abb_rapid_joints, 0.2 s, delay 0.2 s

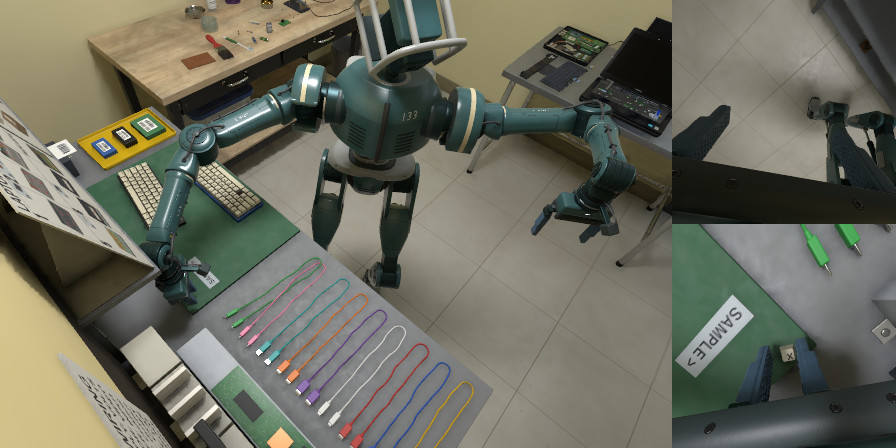R joints 83 49 -100 51 -74 80 66, 542 -426 847, -8 16 -98, 92 40 -1, 26. L joints 32 102 -16 109 105 -102 16, 321 473 1068, 0 0 -100, 0 -100 0, 110. Torso joints 375. Base. Camera 976 -54 1825, -60 -2 -80, -14 99 8
T_ROB_R: MoveAbsJ [83.4,49.0,-99.5,51.0,-74.4,80.4,66.2], vmax, fine, tool0;
T_ROB_R: g_MoveTo 26.0;
T_ROB_L: MoveAbsJ [32.4,101.5,-16.1,109.2,105.0,-102.4,16.0], vmax, fine, tool0;
T_ROB_L: g_MoveTo 110.0;
Set_torso [374.5];
Set_base [0.0,0.0,0.0];

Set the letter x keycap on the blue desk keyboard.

T_ROB_R: MoveAbsJ [81.6,48.5,-99.4,50.3,-74.4,78.3,65.7], vmax, fine, tool0;
T_ROB_L: MoveAbsJ [32.3,101.5,-16.0,109.3,105.0,-102.4,16.1], vmax, fine, tool0;
